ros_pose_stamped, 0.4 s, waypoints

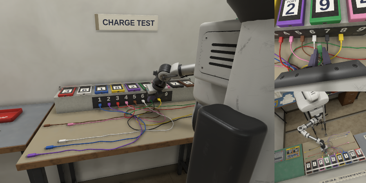R 789 -119 70, 57 2 -82, 3 -100 0, 15. Base. Camera 54 271 410, 87 -36 -33, -38 -92 0
pose: {position: {x: 0.7890, y: -0.1191, z: 0.0695}, orientation: {x: -0.953, y: -0.017, z: -0.301, w: 0.005}}
gripper: {position: 0.0149}
base: {forward: 0.0000, left: 0.0000, turn_left: 0.000}

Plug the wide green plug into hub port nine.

pose: {position: {x: 0.7756, y: -0.2186, z: 0.0597}, orientation: {x: -0.950, y: 0.072, z: -0.302, w: -0.026}}
gripper: {position: 0.0000}
base: {forward: 0.0001, left: 0.0000, turn_left: 0.000}
